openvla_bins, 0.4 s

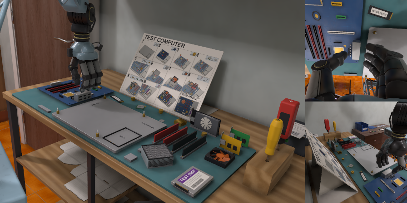R -285 -76 1213, -7 91 40, 75 31 -58, 50, tips 0 -38 176, 30 36 178, 0 35 178, -30 35 178. Base. Camera 514, 8 -92 -39

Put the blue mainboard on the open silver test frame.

125 150 136 127 128 129 85 128 128 128 128 128 128 128 128 128 128 128 128 128 128 128
